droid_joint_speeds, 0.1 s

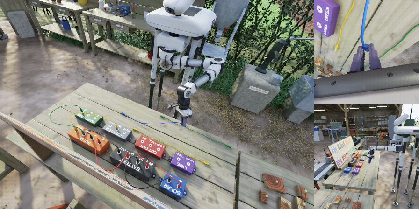R joints -99 101 92 126 -78 -79 16, 600 292 135, 20 28 -94, -68 -65 -34, 12. Torso joints 662. Base. Camera 1208 311 854, -67 -24 -71, -42 90 9

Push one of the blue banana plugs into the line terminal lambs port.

[0.06, -0.36, -0.10, -0.79, -0.19, 0.42, 0.00, 1.00, -0.005, 0.000, 0.000, 0.00]
